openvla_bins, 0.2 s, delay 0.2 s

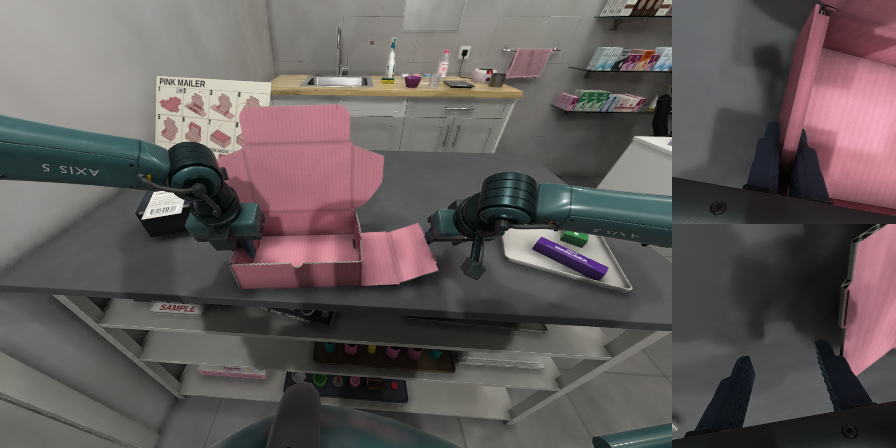R 228 34 529, -1 32 95, -100 0 -1, 53. L -180 54 493, 4 59 80, 100 -4 -1, 9. Camera 393, 0 -78 -63

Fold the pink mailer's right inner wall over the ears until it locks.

115 122 123 128 128 128 127 129 128 127 128 125 133 0
